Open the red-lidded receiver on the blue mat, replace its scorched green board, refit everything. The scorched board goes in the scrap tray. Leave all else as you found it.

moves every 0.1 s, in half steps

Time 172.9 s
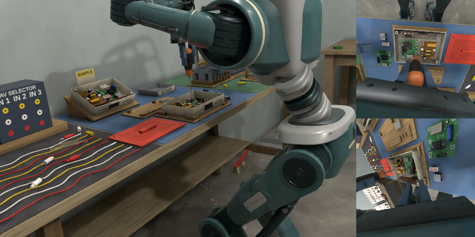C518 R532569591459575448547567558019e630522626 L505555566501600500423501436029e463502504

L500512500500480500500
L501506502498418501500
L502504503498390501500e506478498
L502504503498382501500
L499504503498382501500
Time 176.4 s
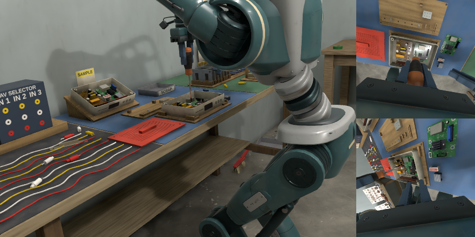C518 R532569591458575448547567558019e630522626 L504554567500600500573500568029e473480502

L501500502502618499500
L503500501502616499500
L504500499502616499500e484528501
L504500499502618499500
L504498499502618499500
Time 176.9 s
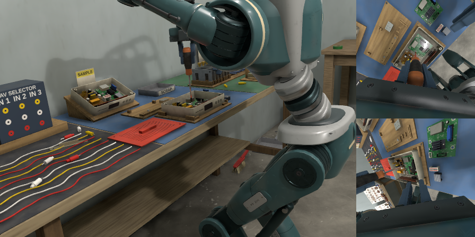C518 R532569591459575448547567558019e630522626 L504554567500600501593500464029e468489502

L502500499502618499500
L502500499502618499500e489524502
L502500499502618499500
L501500497502618499500
L501500497502618499500
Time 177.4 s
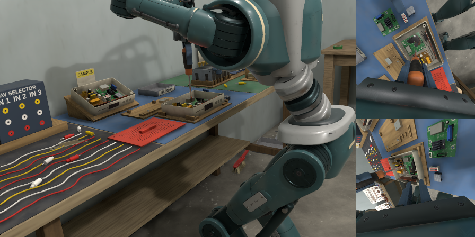C518 R532569591459575448547567558019e630522626 L505554567501600501508501400029e465497503

L501500497502618499500e494518502
L501500497502618499500
L499500496502612499500
L498510497500586500500
L500516500500550500500
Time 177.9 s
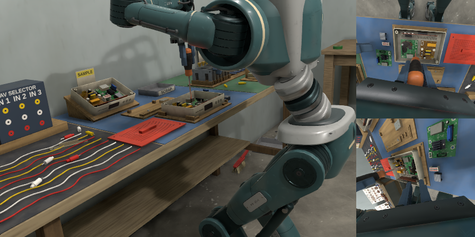C518 R532569591459575448547567558019e630522626 L504555566501600500423501436029e463503504

L503512501500480500500
L501504502498416501500
L502504503498390501500e506478498
L502504503498384501500
L502504503498382501500
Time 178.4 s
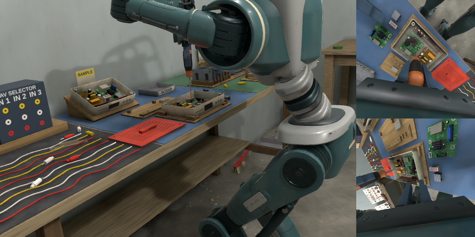C518 R532569591459575448546567558019e630522626 L505556567501600500493500400029e464500504

L499504503500382500500
L499504503500382500500e507476496
L498504504500380500500
L498504504498380501500
L498504504498382501500e512470497
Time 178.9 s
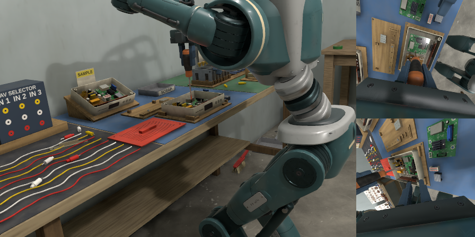C518 R532569591459575448547567558019e630522626 L504556567501600500586499449029e466494503

L498504501500382500500
L498504501501382502500
L498504501498382501500
L497504502498382501500e518468498
L497504499500382500500
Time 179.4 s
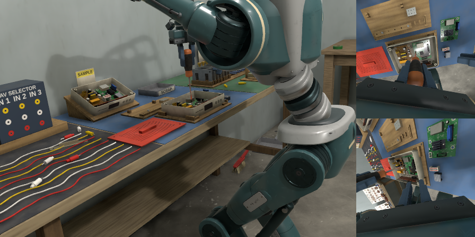C518 R532569591459575448546567558019e630522626 L504556567500600500585500553029e470485503

L499504498501382502500
L499504498499382503500
L499504498498380501500e531464499
L499504498498380501500
L501506497498382501500
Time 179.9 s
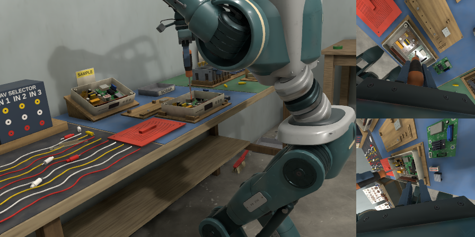C518 R532569591459575448547567558019e630523626 L503556567500600499491501600029e477476502

L501506497498382501500
L501506497498390501500
L502506499498430501500
hold
L500506500500494500500
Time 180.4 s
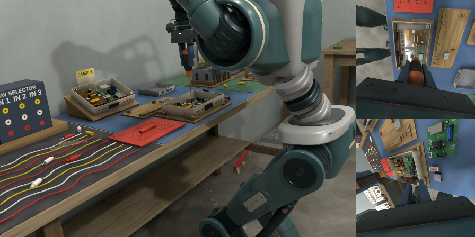C518 R532569591459575448546567558019e630523626 L504555566500600499434501575029e483470502

hold
L498504501500500500500
L498496501500518500500
L498488501502540499500
L498488501502574499500
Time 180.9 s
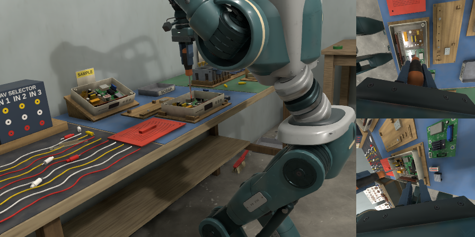C518 R532569591459575448547567558019e630523626 L504554566500600499453501588029e482471501

L498494501502602499500
L498498504502614499500
L498500504502616499500
L501500504502618499500e475530502
L502500503503618498500
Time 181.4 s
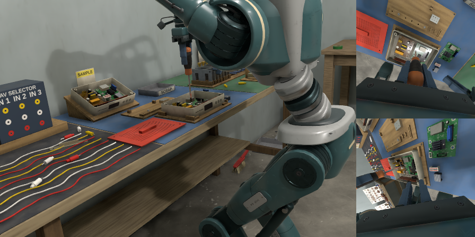C518 R532569591458575448547567558019e630522626 L503554567500600500556500583029e473480502

L504500502503618498500
L503500501502618499500
L503500501502616499500
L503500501502616499500e487524502
L503500501502618499500
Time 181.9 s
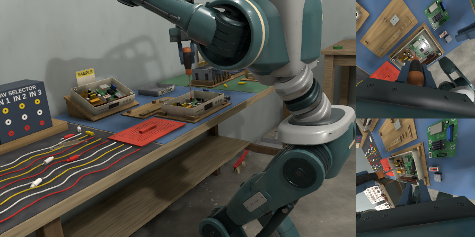C518 R532569591459575448547567558019e630522626 L504554568500600500599500485029e468489502

L504498499503618501500
L503500498502618499500
L502500499502618499500
L502500499502618499500e491522501
L502500496502618499500
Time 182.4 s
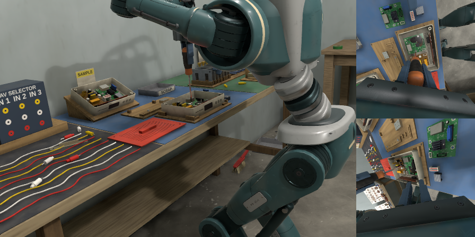C518 R532569591459575448547567558019e630522626 L505554567501600501540500408029e465496503

L501500497502618499500
L498500497502616499500
L501500497502616499500
L501500497502614499500e497514502
L499508498500588500500
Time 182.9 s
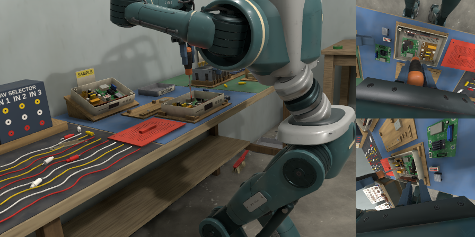C518 R532569591459575448546567558019e630522626 L505554566501600500430501428029e463503504

L499516498500548500500
L501514502500480500500
L501504502498418501500
L502504503498390501500
L502504503498382501500
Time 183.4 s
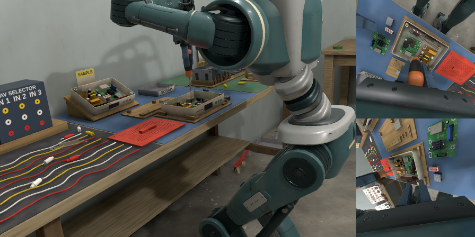C518 R532569591459575448547567558019e630522626 L505556567501600500472500404029e463502504

L501504504498382501500
L499504503500382500500e507474496
L499504503500382500500
L499504503498382501500
L498504504498382501500
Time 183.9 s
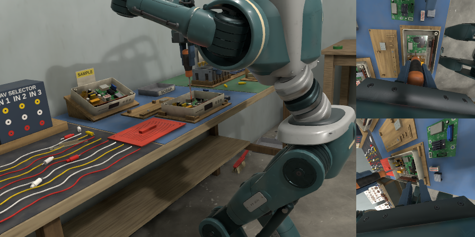C518 R532569591459575448547567558019e630522626 L505556567501600500573499431029e465496504

L497504502500382500500
L497504502500382500500e511470495
L498504501499382503500
L498504501499380503500
L497504499500380500500
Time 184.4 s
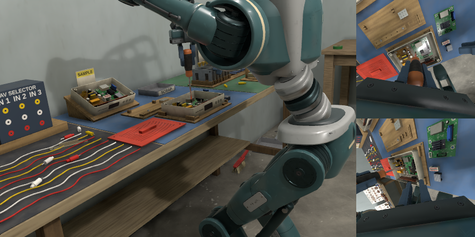C518 R532569591459575448546567558019e630522626 L504555567500600500594500534029e468488503

L497504499500382500500
L497504499498382501500e521466498
L499504498499382503500
L499504498499382503500
L499504498498382501500
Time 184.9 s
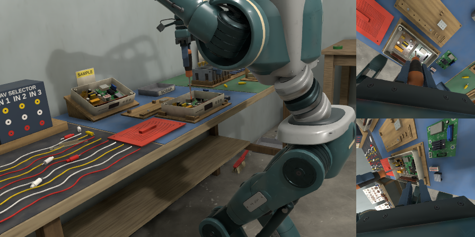C518 R532569590459575448547566558019e630522626 L503555567500600500513500599029e473480502

L499506498498382501500
L501506497498382501500
L502506499499390503500e537464502
L500506500498430501500
L500506500500474500500
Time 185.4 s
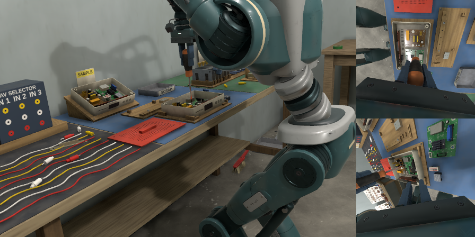C518 R533569591459575448546567558019e630522626 L504555566501600499434501575029e481472502

hold
hold
L498496501500518500500
L498488501500542500500
L498488501502574499500
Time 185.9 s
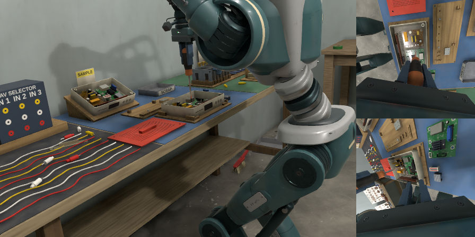C518 R532569591459575448547567558019e630522626 L504554566500600499453501588029e480473501

L499494503502602499500
L498498504502614499500
L498500504503616501500
L499500503503618498500
L502500503502618499500e481530503
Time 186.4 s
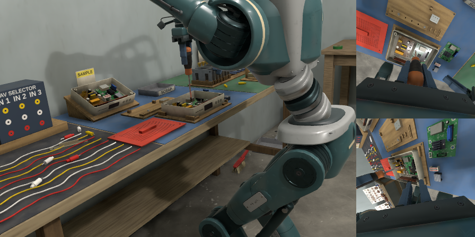C518 R532569591459575448547567558019e630522626 L503554567500600500557500582029e472482501

L502500503502616499500
L504500502502618499500
L503500501502618499500
L503500501502618499500
L503500501502618499500e489524502
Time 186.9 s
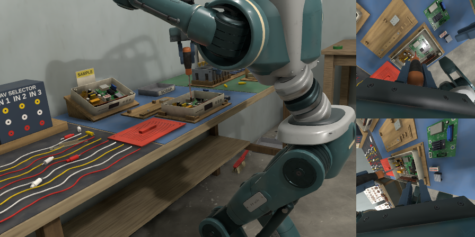C518 R532569591459575448547567558019e630522626 L504554568500600500599500485029e467491503

L503500501502618499500
L503498498502616499500
L503498498502616499500
L502500496502618499500
L501500497502618499500e491522501
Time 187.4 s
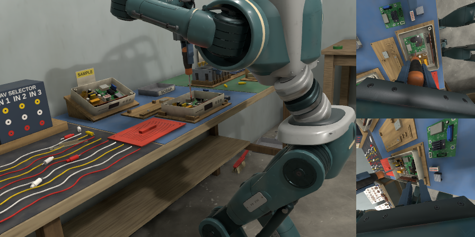C518 R532569591459575448547567558019e630523626 L505554567501600501530500405029e464498503

L501500497502618499500
L501500497502618499500
L501500497502618499500
L498502497502614499500e497516502
L499510498500588500500
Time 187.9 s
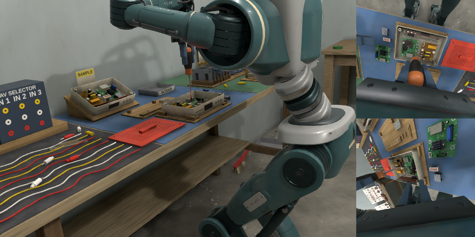C518 R532569591459575448547567558019e630522626 L504554566501600500430501429029e462504504

L500516500500548500500
L503512501500480500500
L501504502498418501500
L501504502498388501500
L501504502498382501500e505478497
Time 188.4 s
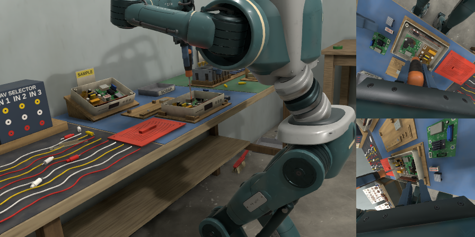C518 R532569591459575448546567558019e630522626 L505555567501600500462500408029e463504504

L499504503498382501500
L501504504498382501500
L499504503498382501500
L499504503500382500500
L498504504500382500500e508472494
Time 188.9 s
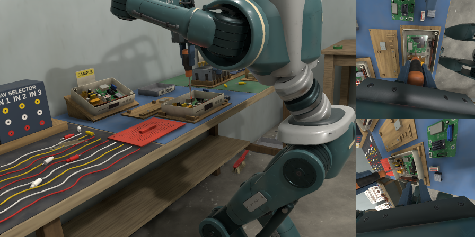C518 R532569590459575448546566558019e630522626 L504555567501600500573500431029e464498504

L498504504498382501500
L497504502498382501500
L497504499500382500500
L497504499501382502500
L497504499498382501500
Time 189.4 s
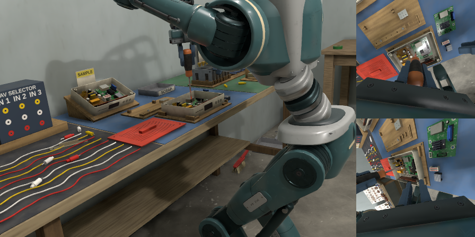C518 R532569590459575448546567558019e630522626 L504555567500600500594500533029e467491503

L497504499498382501500e518466498
L497504499498382501500
L499504498498382501500
L499504498498380501500
L499504498498380501500
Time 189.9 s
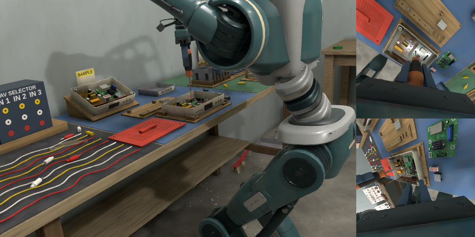C518 R532569591459575448547567558019e630522626 L503555567500600500513500599029e472482502

L499504498498382501500
L501504497498382501500e532462501
L501504497498390501500
L502504499498430501500
hold
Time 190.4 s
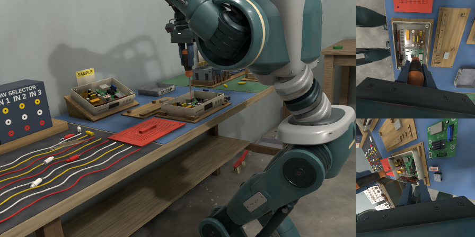C518 R532569591459575448547567558019e630522626 L504555566501600499434501575029e479474501

hold
L499504498500498500500
L499502498
L500492500500492500500
L501480502500494500500
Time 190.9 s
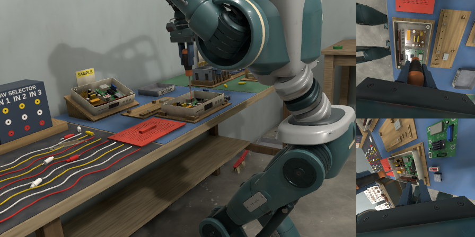C518 R532569591459575448547567558019e630522626 L504554566501600499432501573029e479473501

L513468508500536500500
L527466518502582499500
L550480532502600499500
L567494539503604501500
L549500527503604501500
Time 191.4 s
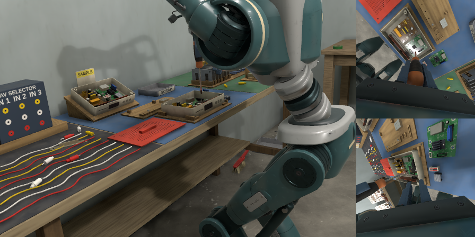C518 R532569591459575448547567558019e630522626 L516549573500600500505500600029e480477508

L518500512502604499500
L502502503501604497500
L502502503502604499500
L503500505502604499500
L504500502502604499500
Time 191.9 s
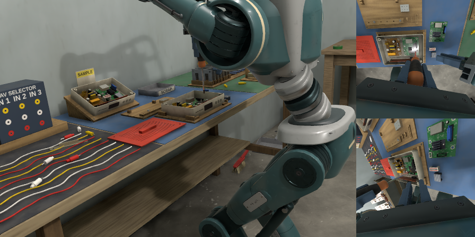C518 R532569591459575448546567558019e630522626 L517549575500600500581500559029e477486512

L504502502502604499500
L506502501502604499500e492522506
L506502501502604499500
L504502499502604499500
L504502499502606499500
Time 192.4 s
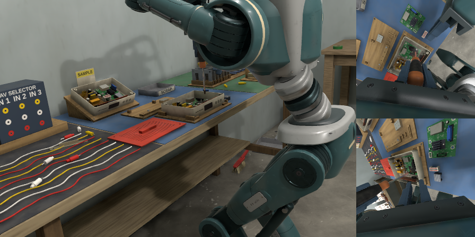C518 R532569591459575448547567558019e630522626 L518550575501600501589500455029e474493514

L504500499502606499500
L504500499502604499500
L504502499502604499500
L503502498502604499500
L502502499502604499500e498514504
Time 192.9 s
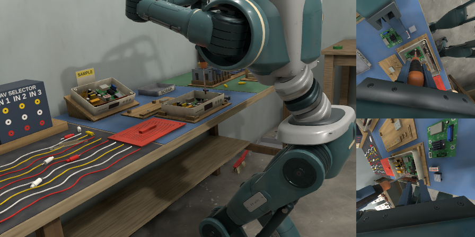C518 R532569591459575448547567558019e630522626 L519550575501600501511500401029e472500515

L502500499502606499500
L502500499503606501500
L502500499503604501500
L502502499500604500500
L502502499500604500500
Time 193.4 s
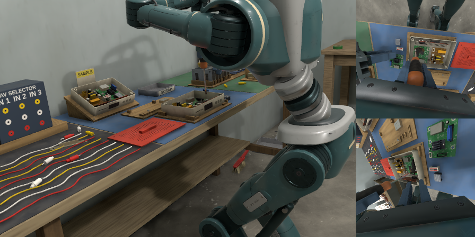C518 R532569591459575448547567558019e630522626 L520550574501600500422501437029e472505517

L499502498502604499500
L497500499502606499500
L498500501502606499500
L501500502502604499500
L500502500502596499500
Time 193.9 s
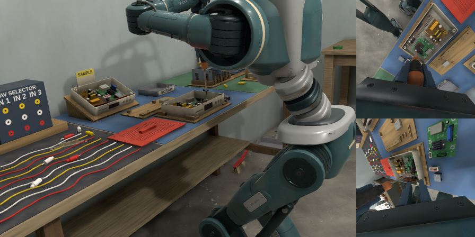C518 R532569591459575448547567558019e630522626 L519551574501600499405501531029e472510518

L500500500501560502500
L500500500501522502500
hold
hold
L500514500
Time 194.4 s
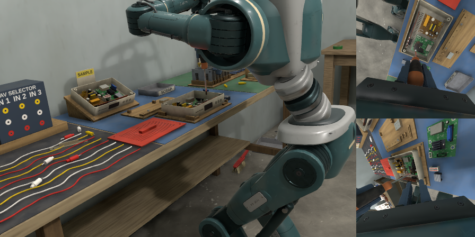C518 R532569591459575448547567558019e630522626 L519551574500600500412500547029e472511518

L500526500
L500528500
L500522500
L500512500
hold
hold
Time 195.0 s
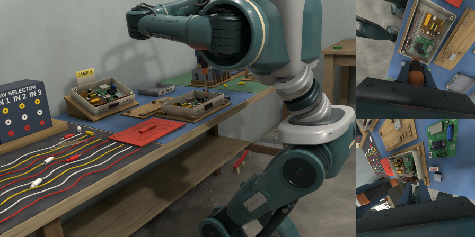C518 R532569590459575448546566558019e630522626 L519556574500600500412500547029e471513518

L500506500499450498500
L503506501499400498500
L504506499498384501500e501484497
L506506501498382501500
L504506502497380499500
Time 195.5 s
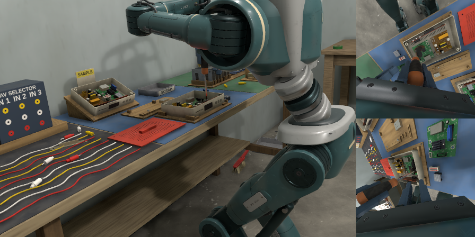C518 R532569590459575448547567558019e630522626 L520556574500600500405500469029e471510518

L504506502499380498500
L504506502499382498500
L502504503499382498500
L502504503497380499500
L502504503497380499500
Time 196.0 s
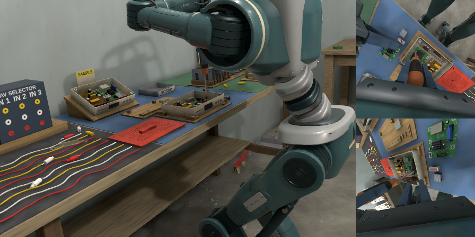C518 R532569591459575448547566558019e630522626 L520556575500600500487500401029e472507518

L502504503500382500500
L502504503500382500500
L499504503500382500500e505476497
L499504503499380498500
L499504503500380500500
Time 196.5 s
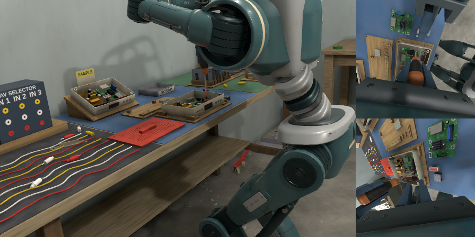C518 R532569591459575448546567558019e630522626 L520556576500600500584500445029e473501517

L499504503500382500500
L498504501500382500500
L498504501500380500500
L498504501500380500500
L500504500500382500500
